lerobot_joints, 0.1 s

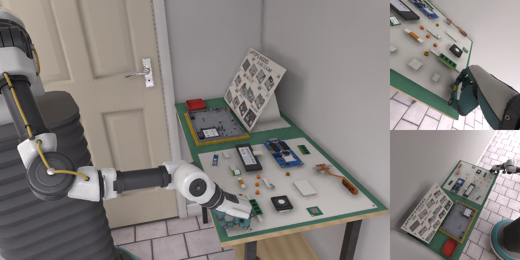R joints -4 43 80 32 -40 19, 422 -546 3, 6 -1 -100, 94 -32 6, 4, tips 18 33 106, 19 60 108, 6 44 66, -10 41 59, -21 40 53. Torso joints 436. Base. Camera 43 -1067 642, 41 79 -46, 87 -49 -7
{"j1.pos": -3.8, "j2.pos": 42.7, "j3.pos": 80.2, "j4.pos": 31.8, "j5.pos": -39.9, "j6.pos": 18.6, "grip.pos": 4, "thumb_x.pos": 17.7, "thumb_y.pos": 33.1, "thumb_z.pos": 105.8, "index_x.pos": 18.6, "index_y.pos": 59.9, "index_z.pos": 107.9, "middle_x.pos": 6.4, "middle_y.pos": 43.7, "middle_z.pos": 65.7, "ring_x.pos": -9.5, "ring_y.pos": 40.9, "ring_z.pos": 58.7, "little_x.pos": -21.2, "little_y.pos": 40.1, "little_z.pos": 53.0, "t1.pos": 435.8, "forward.pos": 0.0, "left.pos": 0.0, "turn_left.pos": 0.0}

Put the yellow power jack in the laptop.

{"j1.pos": -4.2, "j2.pos": 43.2, "j3.pos": 80.9, "j4.pos": 31.9, "j5.pos": -40.1, "j6.pos": 19.1, "grip.pos": 0, "thumb_x.pos": 17.7, "thumb_y.pos": 35.2, "thumb_z.pos": 104.6, "index_x.pos": 19.2, "index_y.pos": 55.9, "index_z.pos": 106.3, "middle_x.pos": 6.4, "middle_y.pos": 43.6, "middle_z.pos": 64.7, "ring_x.pos": -9.6, "ring_y.pos": 41.5, "ring_z.pos": 57.9, "little_x.pos": -21.0, "little_y.pos": 40.6, "little_z.pos": 52.3, "t1.pos": 435.8, "forward.pos": 0.0, "left.pos": 0.0, "turn_left.pos": 0.0}
